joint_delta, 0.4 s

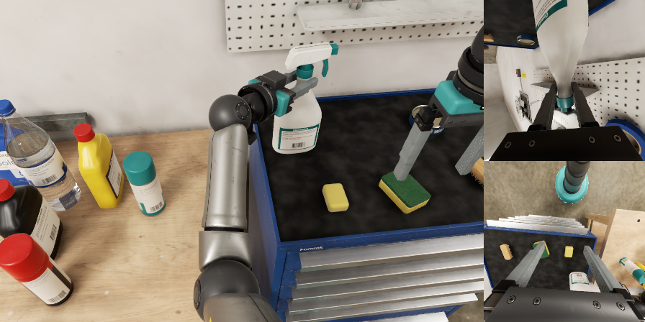R joints 112 32 -87 110 -68 97 -100, 336 -51 1256, 0 0 -100, 0 100 0, 80. L joints 43 15 -12 78 69 -54 -42, 634 57 1200, 66 -71 -22, 73 68 0, 30. Torso joints 401. Camera 50 245 1638, 65 -7 -76, -11 -99 -1

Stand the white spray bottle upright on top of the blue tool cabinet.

R500501501502501500502500 L514447481404503554429494
